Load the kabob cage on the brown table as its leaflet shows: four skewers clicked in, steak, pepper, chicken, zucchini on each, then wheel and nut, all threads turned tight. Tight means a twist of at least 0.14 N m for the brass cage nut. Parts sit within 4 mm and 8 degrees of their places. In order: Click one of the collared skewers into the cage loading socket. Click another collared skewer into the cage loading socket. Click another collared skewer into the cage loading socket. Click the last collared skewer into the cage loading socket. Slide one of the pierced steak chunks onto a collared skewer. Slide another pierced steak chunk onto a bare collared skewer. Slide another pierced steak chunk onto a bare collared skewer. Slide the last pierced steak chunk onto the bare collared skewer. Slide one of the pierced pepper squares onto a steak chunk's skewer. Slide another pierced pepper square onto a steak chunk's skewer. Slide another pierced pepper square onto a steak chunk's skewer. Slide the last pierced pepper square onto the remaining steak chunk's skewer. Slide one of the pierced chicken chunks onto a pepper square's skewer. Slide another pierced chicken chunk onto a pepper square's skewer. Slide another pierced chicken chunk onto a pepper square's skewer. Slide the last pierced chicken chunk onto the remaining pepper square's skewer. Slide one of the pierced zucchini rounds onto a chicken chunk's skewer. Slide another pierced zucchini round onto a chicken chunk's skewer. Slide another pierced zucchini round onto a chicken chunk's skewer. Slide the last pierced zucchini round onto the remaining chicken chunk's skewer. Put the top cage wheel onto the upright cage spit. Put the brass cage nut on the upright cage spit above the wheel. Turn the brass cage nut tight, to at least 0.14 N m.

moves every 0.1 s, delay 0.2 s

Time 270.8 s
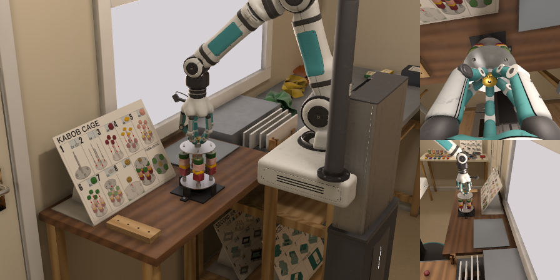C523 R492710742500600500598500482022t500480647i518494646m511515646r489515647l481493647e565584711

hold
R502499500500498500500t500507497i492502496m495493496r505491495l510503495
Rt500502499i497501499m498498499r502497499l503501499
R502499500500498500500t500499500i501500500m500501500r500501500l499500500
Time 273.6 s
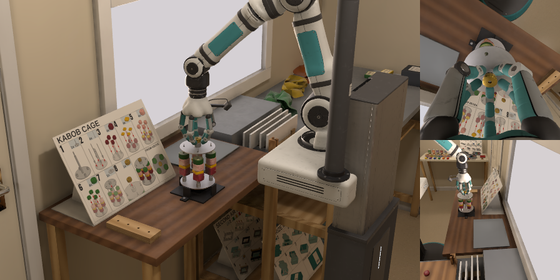C523 R492710742500600500425500434033t500475647i523492646m514520647r486519647l476492647e566584711

R502499500500449500500
R502499500500448500500
R501499501500449500500
R501500500500449500500
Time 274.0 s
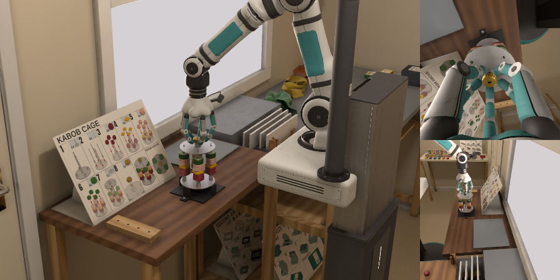C523 R492710742500600500493500400033t500475647i523492646m514520647r486519647l476492647e566584711

R502500500500449500500
R502499500500449500500
R502499501500452500500
R501499501500470500500
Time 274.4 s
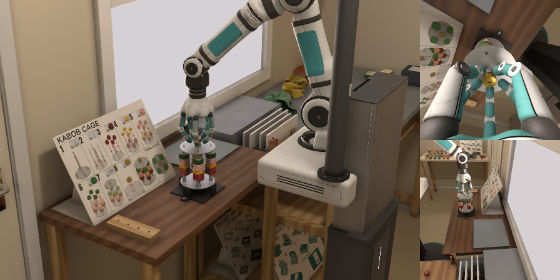C523 R492710742500600500565500424033t500475647i523492646m514520647r486519647l476492647e565584711

hold
R502499500
hold
hold
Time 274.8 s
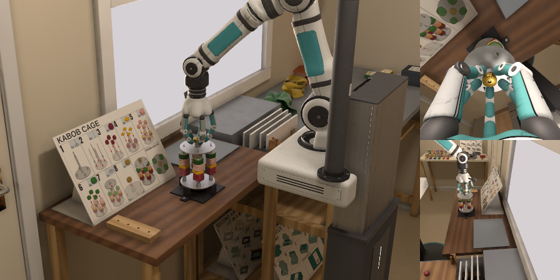C523 R492710742501600500583500444033t500475647i523492646m514520647r486519647l476492647e565584711

hold
R501499500500501500500t500504500i497501500m498497500r502497500l504502500
R501499500500502500500t500506500i496502500m497496500r503496500l505502500
R502499501500503501500t500506500i495502500m497495500r503496500l506502500
R502499501500506501500t500501500i495502500m497495500r504496500l506502500
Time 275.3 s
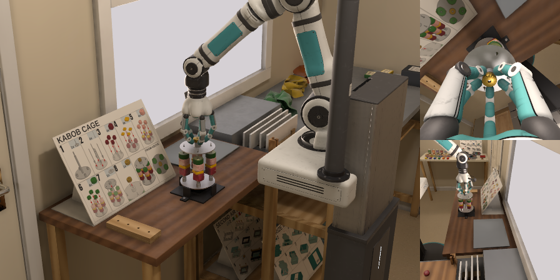C523 R492710742501600500582500442028t500478647i521493647m513518647r487517647l479493647e565584711

R502499500499523500500i497501500m498497500r501499500l501500499
R502500500499541500500t500506497i495502497m497496497r503496497l507501496
R502500501500549500500t500510495i491504494m494493494r505492494l511503493
R502500501500551500500t500512495i488505493m492490493r507489493l515504493
